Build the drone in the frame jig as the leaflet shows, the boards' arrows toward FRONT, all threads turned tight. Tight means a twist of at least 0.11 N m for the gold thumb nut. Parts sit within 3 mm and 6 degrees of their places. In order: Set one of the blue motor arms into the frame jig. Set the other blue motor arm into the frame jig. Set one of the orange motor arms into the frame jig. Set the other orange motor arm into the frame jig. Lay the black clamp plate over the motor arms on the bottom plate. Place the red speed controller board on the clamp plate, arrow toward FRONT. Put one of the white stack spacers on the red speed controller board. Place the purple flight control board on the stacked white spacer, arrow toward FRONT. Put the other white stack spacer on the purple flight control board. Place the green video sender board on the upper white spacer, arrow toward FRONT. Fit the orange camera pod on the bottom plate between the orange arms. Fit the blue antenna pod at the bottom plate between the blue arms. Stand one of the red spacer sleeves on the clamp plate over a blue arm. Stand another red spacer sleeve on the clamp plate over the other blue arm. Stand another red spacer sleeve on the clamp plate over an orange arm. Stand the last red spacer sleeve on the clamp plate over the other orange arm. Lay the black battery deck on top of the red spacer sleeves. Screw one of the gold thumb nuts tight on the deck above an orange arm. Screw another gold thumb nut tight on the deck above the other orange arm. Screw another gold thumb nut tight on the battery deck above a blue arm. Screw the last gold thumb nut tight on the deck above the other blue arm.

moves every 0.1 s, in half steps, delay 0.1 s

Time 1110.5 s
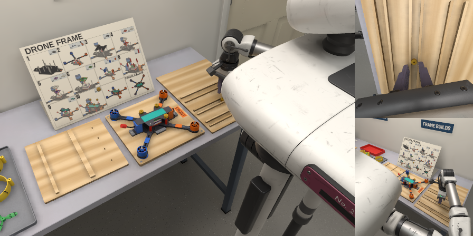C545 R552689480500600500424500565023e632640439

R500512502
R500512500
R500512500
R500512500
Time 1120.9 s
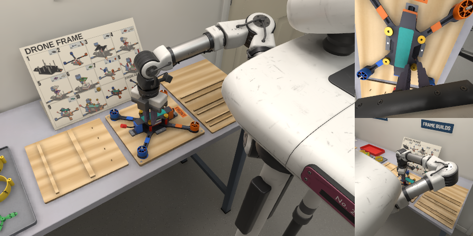C545 R484684433500600500589500454023e568614465

R498498500500388500500
R498500500500376500500
R498502500500372500500e496542511
R500502500500372500500
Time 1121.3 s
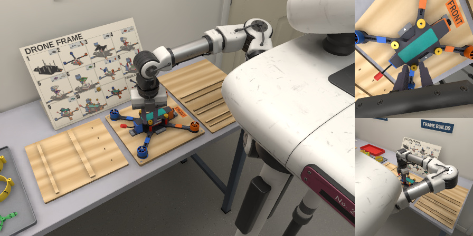C545 R483684433500600500592500539024e567622468

R498502498500372500500
R500502498500372500500
R500502498500372500500
R500502500500372500500
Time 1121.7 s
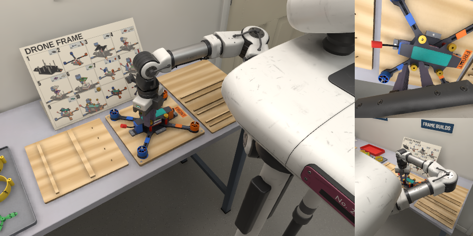C545 R483684433500600500527500596024e566628469

R500502498500372500500e497536506
R500502500500372500500
R500502500500372500500
R500500500500374500500
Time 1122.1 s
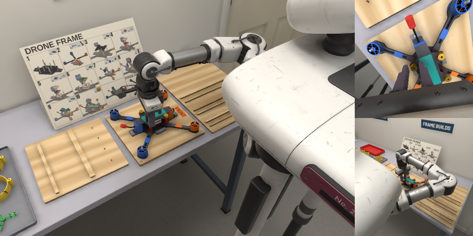C545 R483684433500600500451500587024e566633470

R500500498500374500500
R500500500500372500500
R500500500500372500500
R500500500498372500500e498524502
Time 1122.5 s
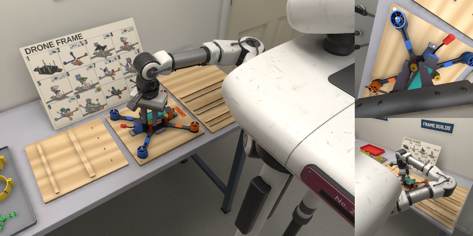C545 R483684433500600500400500506024e565638470

R500500500500372498500e496500499
R500500500500372498500e502484500
R500500500500372500500
R500498500500372500500
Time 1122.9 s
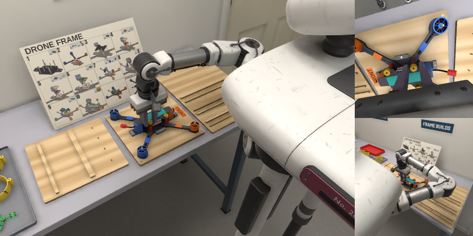C545 R483684433500600500433500426024e565637470

R500502500500376500484
R500500500500398500500
R500500500500424500500
R500500500500458500500
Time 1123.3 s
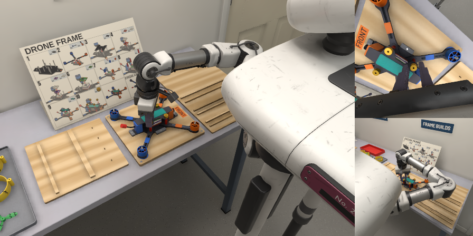C545 R483684433500600500498500400024e565640470

hold
hold
hold
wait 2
R500500500500524500500
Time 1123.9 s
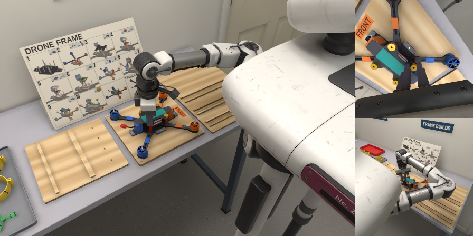C545 R483684433500600500505500400015e565640470

R500500500500554500500
R500500500500588500500
R500500500500610500500
R500500500500624500500
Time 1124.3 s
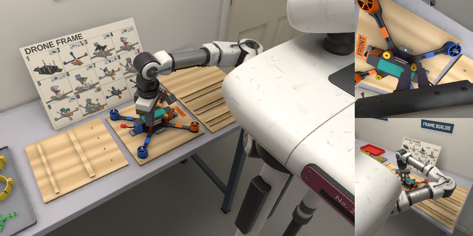C545 R483684433500600500463500407015e565639470

R500500500500628500500
R500500500500628500500e502484498
R500500500500626500500
R500500500500626500500
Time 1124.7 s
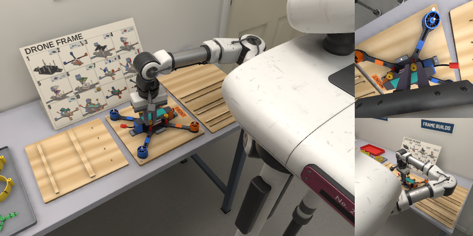C545 R483684433500600500402500481015e566634470

R500500500500628500500
R500500500500628500500
R500500500500628500500
R500500500500628500500
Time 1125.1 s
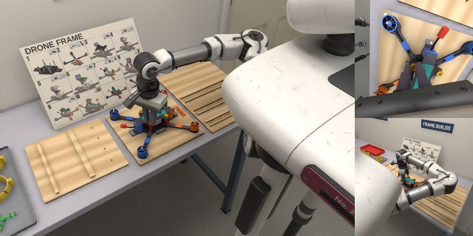C545 R483684433500600500417500555015e566630469

R500500500500628500500
R500500500500628500500e499474494
R500500500500626500500
R500500500500626500500
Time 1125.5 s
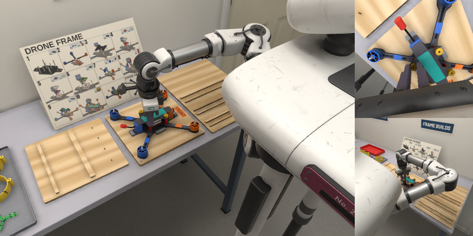C545 R483684433500600500502500600015e567622468

R500500500500628498500
R500500502500628498500
R500500502502628500500
R500500502502628500500e499482494
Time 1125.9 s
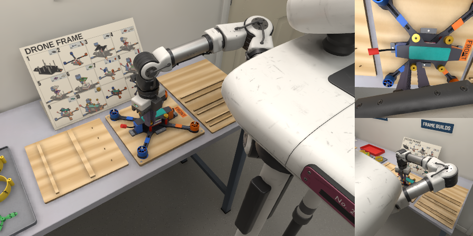C545 R483684433500600500579500561015e567615466

R500500502502628500500e498506502
R500500502500628500500
R500500500500624500500e498506502
R500500502500602500500e500508502
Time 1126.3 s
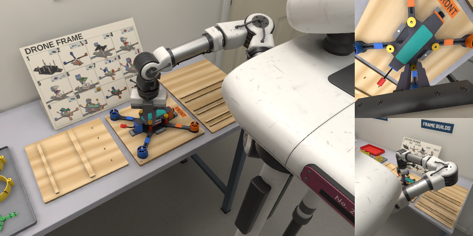C545 R483684433500600500599500488015e567615466

R500500502500570500510
R500500500500518500509
R500500500500466500500
R500500500500416500500
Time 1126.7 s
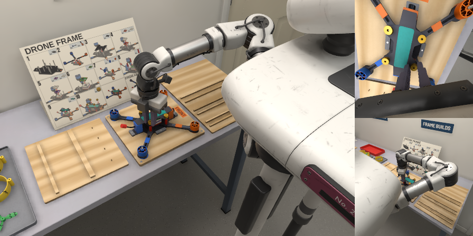C545 R483684433500600500589500455025e567615466

R500500500500388500500e498536510
R500500500500374500500
R500502500500372500500
R500500500500372500500
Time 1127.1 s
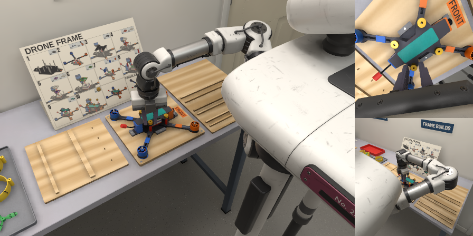C545 R483684433500600500592500540024e567623468

R500500500500372500500
R498500500500372500500e495534507
R500500500500372500500
R500500500500372500500
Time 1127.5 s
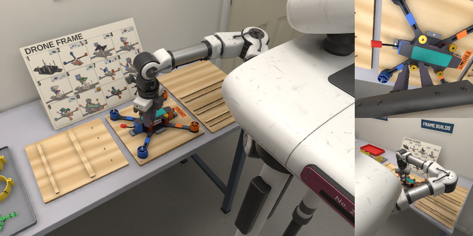C545 R483684433500600500537500593024e567627469

R500502500500372500500
R500500500500374500500
R500500500500374500500e497530504
R500500500500372500500
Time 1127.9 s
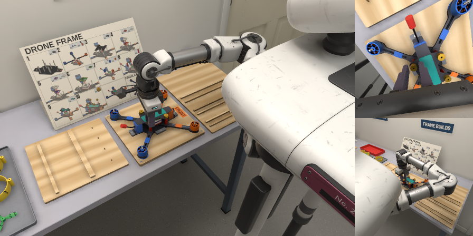C545 R483684433500600500442500581024e566634470

R500500500500372500500
R500500500500372500500
R500500498500372500500
R500500500500372500500
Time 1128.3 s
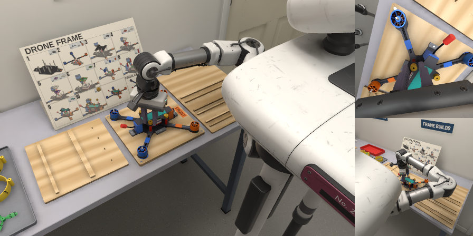C545 R483684433500600500400500505024e565638470

R500500500500372498500e498492500
R500500500500372498500e502486500
R500500500500372500500
R500500500498372500500
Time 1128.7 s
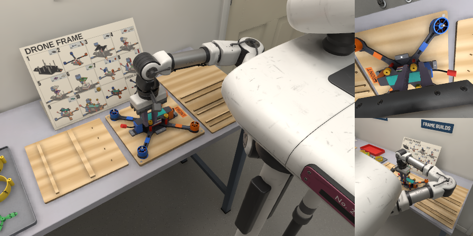C545 R483684433500600500434500425024e565638470

R500500500500376500485
R500500500500398500500
R500500500500424500500
R500500500500458500500
